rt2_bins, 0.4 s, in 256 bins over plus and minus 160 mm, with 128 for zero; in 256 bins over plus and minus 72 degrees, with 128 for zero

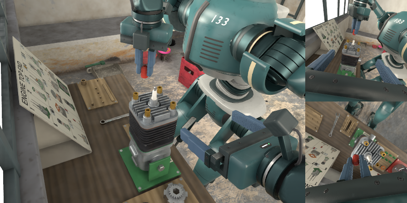R 333 58 1057, -1 -2 -100, -71 71 -1, 18. L 311 304 1072, 1 -97 -26, -100 -1 0, 110. Base. Camera 563 511 1366, -39 -67 -63, -89 45 6

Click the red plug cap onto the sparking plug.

0 123 162 136 128 128 128 228 128 128 128 128 128 128 1 128 128 128
